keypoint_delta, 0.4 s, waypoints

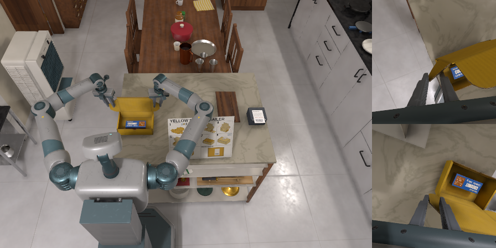R -151 1451 1173, -13 99 8, -97 -11 -23, 30. L -462 1451 1166, 12 99 9, 98 -10 -18, 30. Base. Camera 1637, 3 82 57, 100 -3 0

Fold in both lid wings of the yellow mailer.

R463499473511498492530506515 L539501477469504512490497490 B500500500
